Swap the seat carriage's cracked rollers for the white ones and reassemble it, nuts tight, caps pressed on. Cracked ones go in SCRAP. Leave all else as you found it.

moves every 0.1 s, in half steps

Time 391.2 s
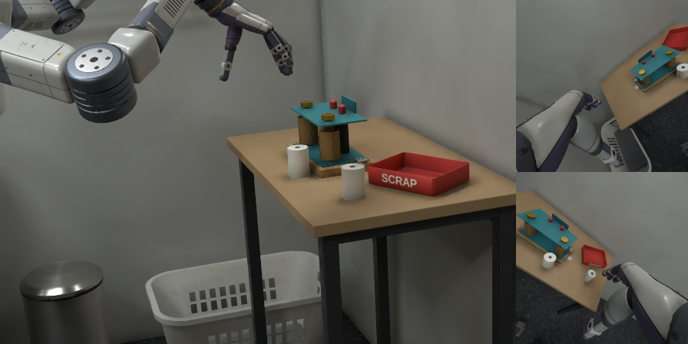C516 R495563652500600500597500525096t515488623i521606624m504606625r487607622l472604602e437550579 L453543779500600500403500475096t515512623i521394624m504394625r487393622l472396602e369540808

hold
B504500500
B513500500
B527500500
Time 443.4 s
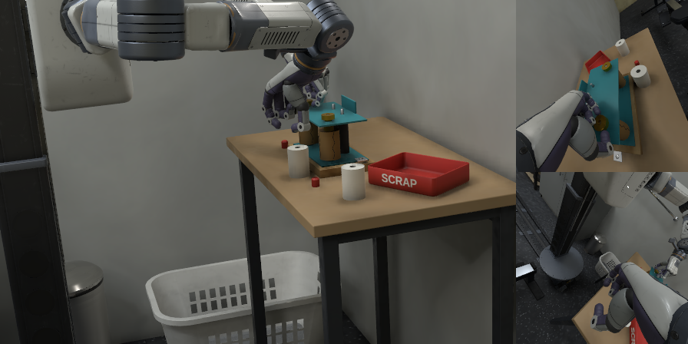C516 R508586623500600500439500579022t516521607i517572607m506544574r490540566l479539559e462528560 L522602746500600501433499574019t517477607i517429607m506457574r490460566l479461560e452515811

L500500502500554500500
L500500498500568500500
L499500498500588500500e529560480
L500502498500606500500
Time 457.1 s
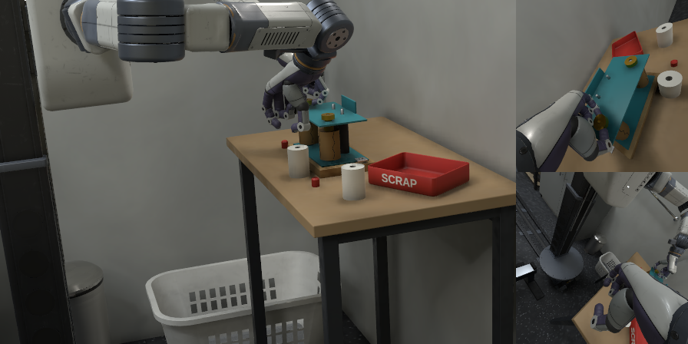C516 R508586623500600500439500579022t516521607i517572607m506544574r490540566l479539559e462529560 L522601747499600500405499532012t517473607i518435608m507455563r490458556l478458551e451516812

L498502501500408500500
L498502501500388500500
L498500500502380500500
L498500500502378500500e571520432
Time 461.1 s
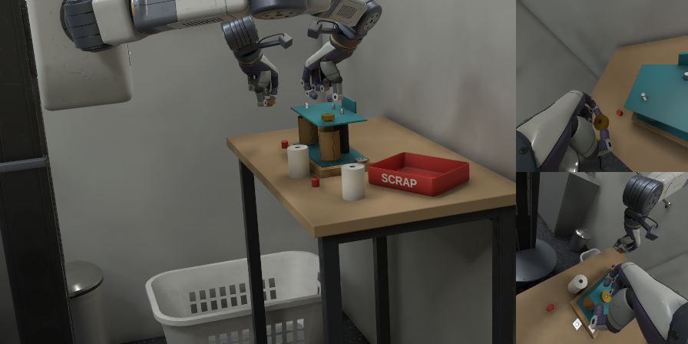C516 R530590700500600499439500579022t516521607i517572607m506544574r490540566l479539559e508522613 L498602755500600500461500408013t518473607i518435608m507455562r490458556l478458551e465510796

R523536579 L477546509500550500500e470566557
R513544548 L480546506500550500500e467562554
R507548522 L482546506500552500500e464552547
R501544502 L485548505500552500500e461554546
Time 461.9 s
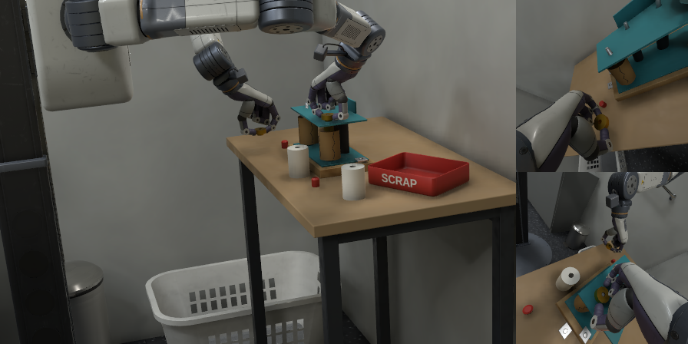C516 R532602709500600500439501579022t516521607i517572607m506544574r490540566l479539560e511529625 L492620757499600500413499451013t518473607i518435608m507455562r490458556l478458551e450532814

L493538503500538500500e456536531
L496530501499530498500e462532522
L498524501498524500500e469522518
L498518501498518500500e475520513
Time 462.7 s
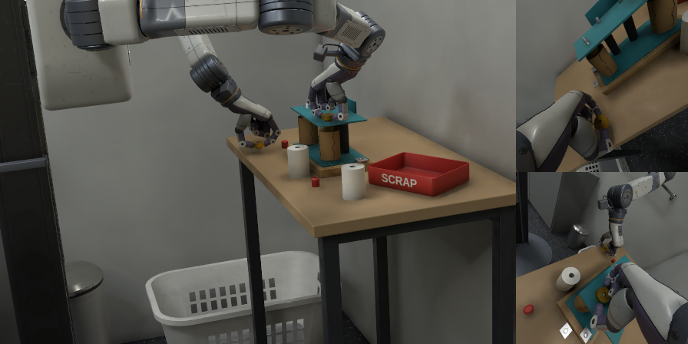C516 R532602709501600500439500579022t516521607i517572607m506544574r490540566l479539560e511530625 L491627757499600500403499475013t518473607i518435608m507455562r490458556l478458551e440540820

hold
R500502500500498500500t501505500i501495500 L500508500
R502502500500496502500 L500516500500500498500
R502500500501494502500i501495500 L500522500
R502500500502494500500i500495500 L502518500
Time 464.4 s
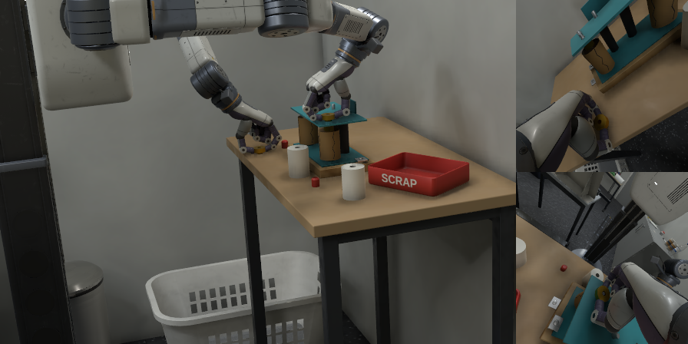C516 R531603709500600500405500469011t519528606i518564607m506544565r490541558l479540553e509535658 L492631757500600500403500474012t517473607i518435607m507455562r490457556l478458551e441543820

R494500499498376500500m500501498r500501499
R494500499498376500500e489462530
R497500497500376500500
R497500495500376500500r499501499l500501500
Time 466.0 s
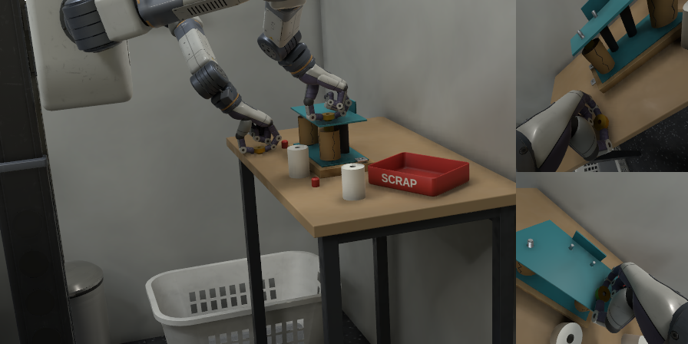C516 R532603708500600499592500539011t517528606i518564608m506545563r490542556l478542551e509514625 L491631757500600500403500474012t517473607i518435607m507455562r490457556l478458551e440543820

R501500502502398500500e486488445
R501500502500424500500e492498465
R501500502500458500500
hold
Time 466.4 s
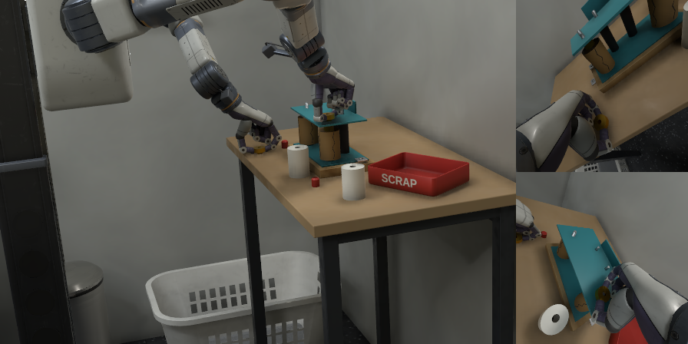C516 R533602708500600500559500580011t518528606i518564608m506545563r490542556l478542551e507513617 L492631757500600500403500474012t517473607i518435607m507455562r490457556l478458551e440543820

R500500502
L500500500
hold
R500500502500504500500t500508497i502491496 Lt500498499i500503499
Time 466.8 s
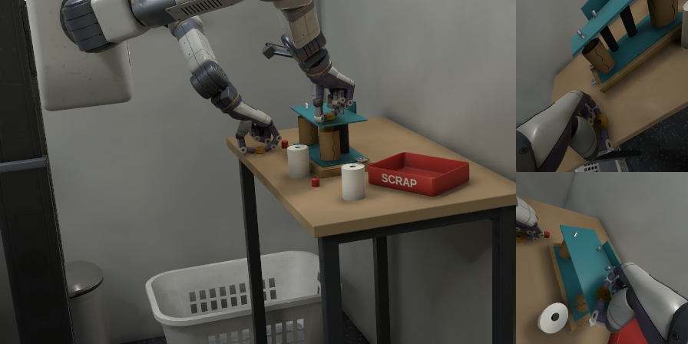C516 R533602708500600500558500581011t518528606i518564608m506545563r490542556l478542551e507513617 L491631757500600500403500474012t517473607i518435607m507455562r490457556l478458551e440543820

R500500502500512500500t501500500i500499500 L500500500500498500500t500500499i500501500
R500502500500538500500t500498500i500502500 L500500500500496500500t500502500i500498500
R498502500500576502500t499496501i499504500 Lt500505501i500497500
R498502500500608500500t499495500 Lt499506501i499494499m500501503r500501502l500501501
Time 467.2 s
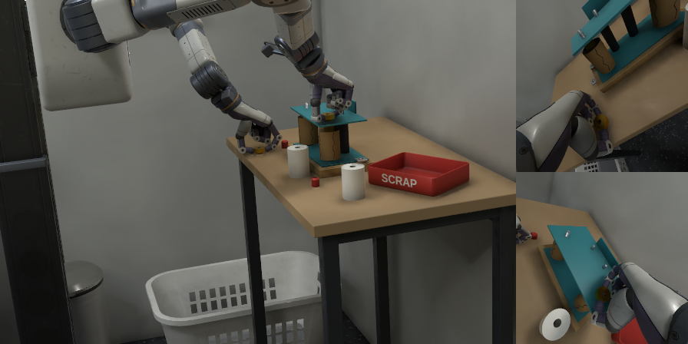C516 R532603708500600500575500566015t517526607i518567608m506545563r490542556l478542551e508516617 L491631757500600500404500473016t517475607i517432607m507455562r490457556l478458551e441543819

R498500501500622500500t500497499e518522580 Lt499504500i499495500m500501506r500503503l500501504
R500498500499626498500t500499499i500501500 L500494502t500502499m500500507r500502506l500501503
R498498500498626500500i500501500m500499505r500498503l500500502 L500484502m500500506r500501504l501501505
R498500500498626500500m500500506r500498506l500500503 L500470500m500500505l500500503e497480505
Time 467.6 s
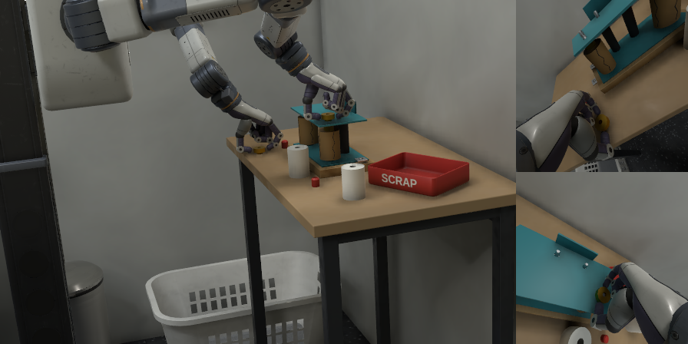C516 R532602708500600501600500492019t517523606i517570608m506544564r490542557l478542552e511521633 L491630758500600500404500473022t516479606i517427607m507456570r490460561l478460555e440543820

R496502499498626500500m500500506r500500505l500499503 L500456498500502500500t500499500m500500504r500500502l500500503e494472507
R498500501498626500500m500500506r500500503l501498505 L500454500r500500502e492470508
R498500501498626500500m500499505r500500502l501498504 L500464500500504500500r500500502e490478508
R496500501498626501500r500500502e487522581 L500478500r500500502l501500501e495482505
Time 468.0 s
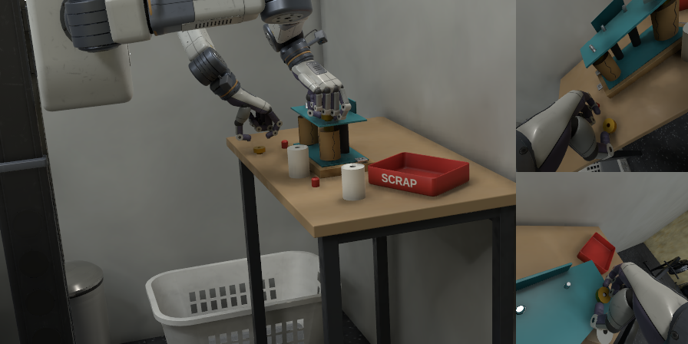C516 R532602708500600501562500421019t517523606i517570608m506544573r490541563l478540557e511528650 L491622757500600500403500474022t516479606i517427607m507456574r490460563l478460558e439538821

R496502501498624501500r500500502l500500502e485502575 Lr500500502
R500498502498624500500m500500501r500500502e485498564 L500498500r500500502l501501501e502496499
R501500502500624500500r500500502e487508548 Le498502501
R501500502500626500500 L500500500
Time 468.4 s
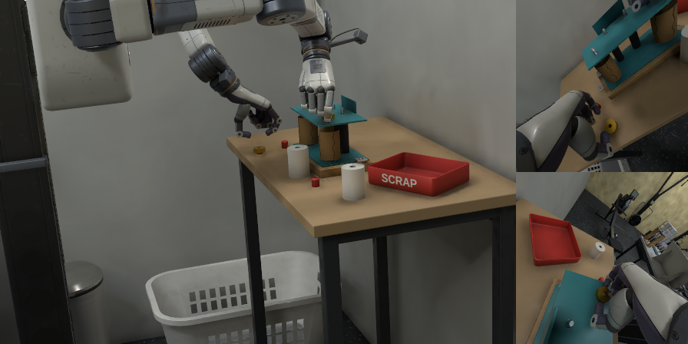C516 R531603708500600500485500401019t517523606i517570608m506543574r490541565l478540559e508529662 L491621757500600500403500475021t516478606i517427607m507456574r490460566l479461559e439537821

R501500502500626500500l501499501
R500500502500624500500
R502500500500624500500
R502500500500624500500
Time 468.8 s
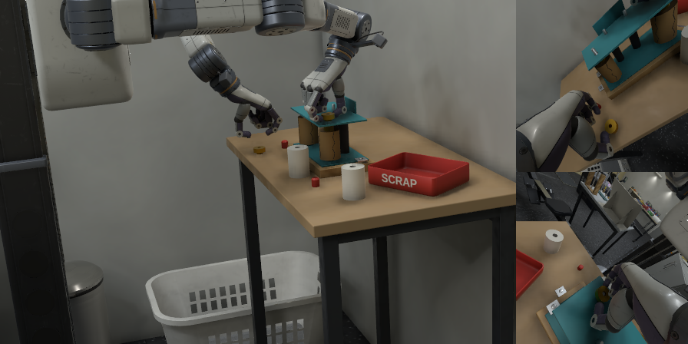C516 R531602709500600500417500444019t517523606i517570608m506543574r490541566l479539560e508535661 L491621757500600500403500475021t516478606i517427607m507456574r490460566l479461559e439537821

R502500500500624500500
R504500499500624500500
R504500499502624500500e513498380
R502500499502624499500
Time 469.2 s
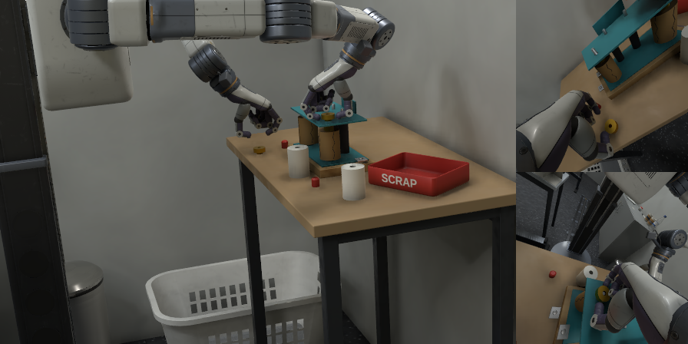C516 R532603709500600499402500521019t517523606i517570608m506543574r490541566l479539560e511537645 L491621757500600500403500475021t516478606i517427607m507456574r490460566l479461559e439537821

R500498498500624498500
R500498498500626498500
R500500498502626499500
R499500498502614499500
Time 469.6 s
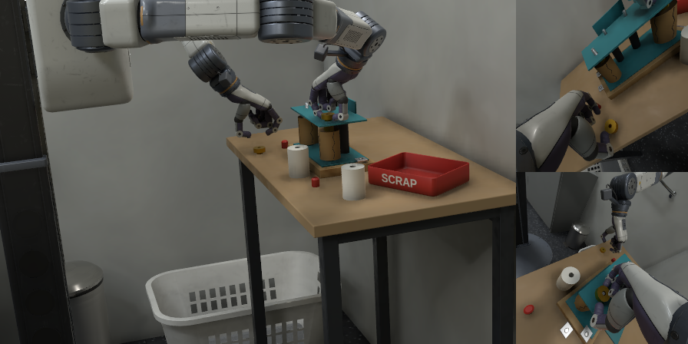C516 R533603709500600499449501586019t517523606i517570608m506543574r490541566l479539560e511533622 L491621757500600500403500475021t516478606i517427607m507456574r490460566l479461559e439537821

R499498498502592499500
R498498500502562499500
R498500500502532500500
hold
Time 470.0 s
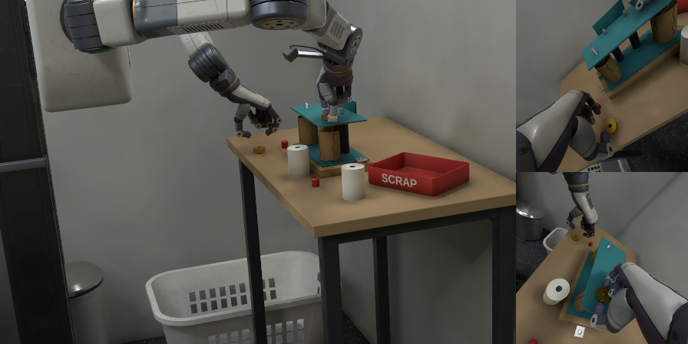C516 R532602709500600500493500600019t517523606i517570608m506543574r490541566l479539560e508526614 L491621757500600500403500475021t516478606i517427607m507456574r490460566l479461559e439537821

R500500500
hold
hold
Lt501502503i500497505m499500503
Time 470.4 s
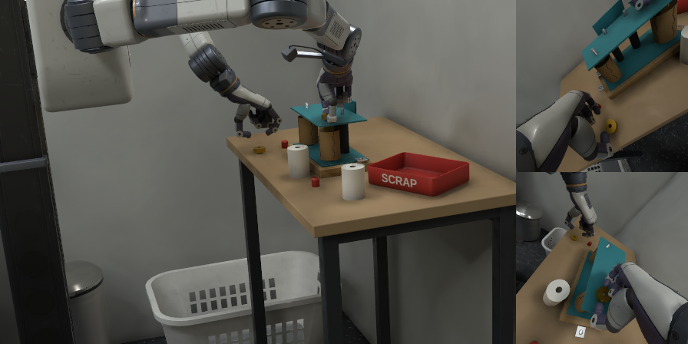C516 R532602709499600500494500600019t517523606i517570608m506543574r490541566l479539560e508525614 L491621757500600500403500475022t516478607i516427608m507456574r490460566l479461559e439537821

R500500500 Lt501509512i501488514m499496520
Lt501521517i502476517m498479541
Lt500528512i504473509m500447544
Lt500522504i506485502m500446527
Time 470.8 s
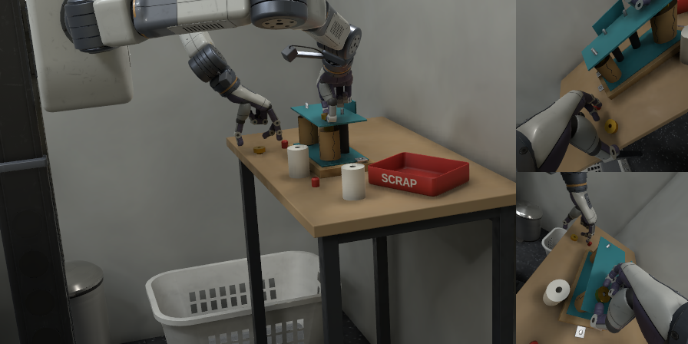C516 R532602708499600500493500600019t517523606i517570608m506543574r490541566l479539560e508525614 L491621757500600500403500475080t517504624i519398625m505420623r490460566l479461559e439537821

Lt498511500i505493499m502461508
Lt498505499m501484500
hold
hold
hold
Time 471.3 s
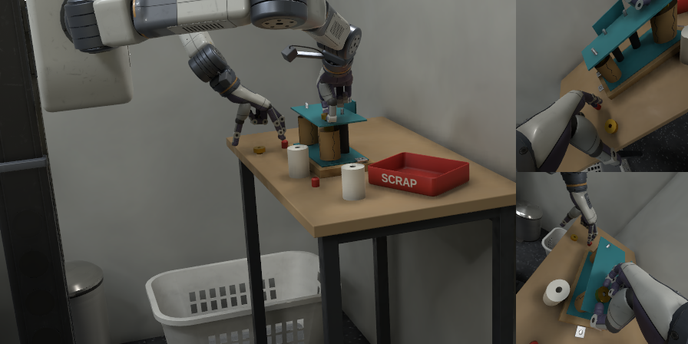C516 R532602708499600500493500600019t517523606i517570608m506543574r490541566l479539560e508525614 L491621757500600500403500475096t515512623i523394624m506394625r490460566l479461559e439537821

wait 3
R500500500500498500500t501505500i501495500 L502498500t500490501i500508501m500506500
R500500500500494500500 L503494503t500483501i500515501m500512500
R500500500500490500500t500504500i500495500 L505486503t500485501i500514500m500512500
R500500500500482500500t500498500i500499500 L507480504t499487500i500511500m500512500
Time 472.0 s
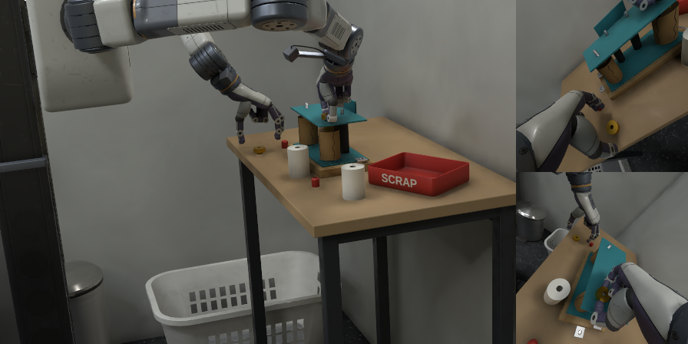C516 R532602708500600500489500599014t518526607i517566609m506543574r490541566l479539560e509526614 L492619758500600500403500475072t516495624i523410625m506407625r490460566l479461559e438537822

R500500500500462500500t499502499i500496498m500500499r500500499l500501499 L507474504t499486500i500512500m500512500
R500502502500438500500t500506497i501493496m500500497r500500497l500500497 L507470504t500486500i500512500m500512500e495476505
R500502502500412500500t500508497i502490495l501500497 L507462504t500488500i500512500m500512500e495472503
R500500502500392500500m500500497r500500497l501500497 L507456504t500491500i500512500m500512500e490472506
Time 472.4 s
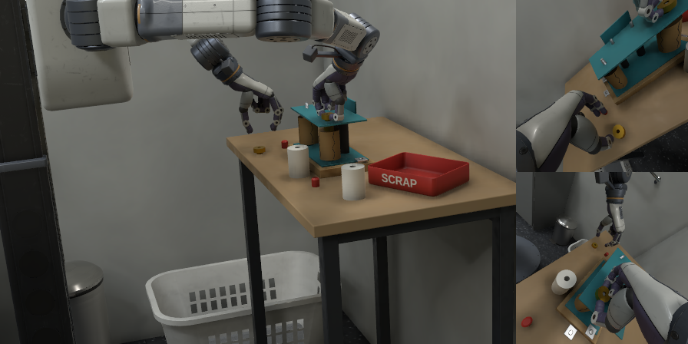C516 R532603709500600500456500590012t517527606i517565607m506543572r490540563l479539558e510533619 L493614758500600500403500475044t515481624i523423625m506420625r490460566l479461559e437532822

R498500501500384500500t501508498i502490496m500500497r500500497l501501497 L507454504500502500500t500491500i500511500m500512500e488472506
R498500501500382500500m500500497 L507450504t500498500i500505500m500510500
R498500500500380500500m500500497r500500497l500500498 L509448504t500497500i500504500m500505500
R498500500500380500500t500508497m500500497l500500498 L507448504i500501500m501500500
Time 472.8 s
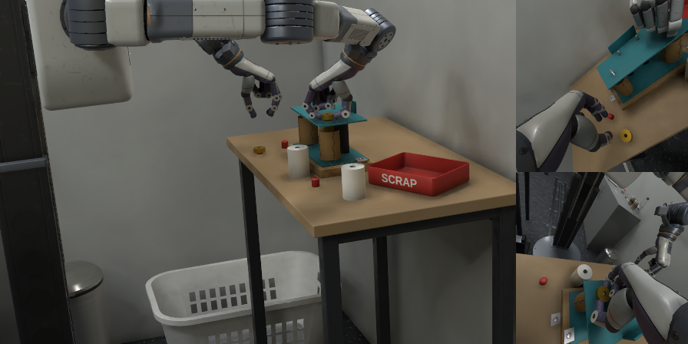C516 R532602709500600501403500525012t518528606i518565608m506543568r490540560l479540554e512537640 L495604759500600500403500476025t515474625i523434625m506433625r490460566l479461559e435527823

R497500497498380500500m500500497r500501497l500500498 L507448504t501492498i500504499m500502499r500500499l500500499
R499500498498380500500 L507452504t500497499i500502499r499500500l500500501
R499500498498380500500m500501497r500501498l500501498 L509454504t501493498i500504499m500505499r500500498l500500499e489470504
R499500498500380500500 L507458504t500500501i500499500m501500500r500500501l500500501
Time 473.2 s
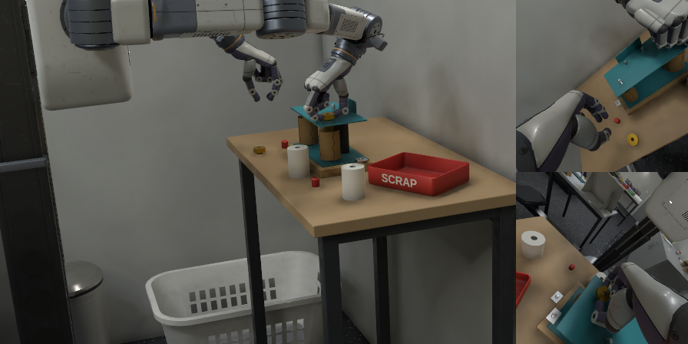C516 R531602709500600500414500449012t518528606i518565608m506544564r490541557l478540552e509536659 L496594760501600500403501476015t516467623i523438624m506436624r490460565l479461559e433523824

R499500498500382500500 L506462501t500494499i500502500m500502500r500500499l500500498
R499500496500380500500m500501499r500501499l500501499e496462518 L506466501t499504501i500497501m500498501r500500501l500500501e494490501
R501500496500380500500 L506470501500502500500e491486502
R501500496500382500500 L505476503
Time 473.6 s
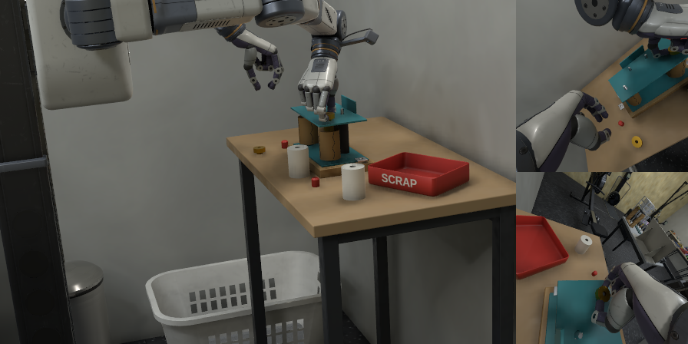C516 R531602708500600500476500403012t518528606i518565608m506545563r490542556l478542551e508530663 L497588761501600500403501476020t515470624i523435625m506435625r490460566l478461560e431519824

R501500496500384500500 L506482501
R503500497500384500500 L506486501
R503500497500382500500 L506490501
R502500499500382500500 L504494501
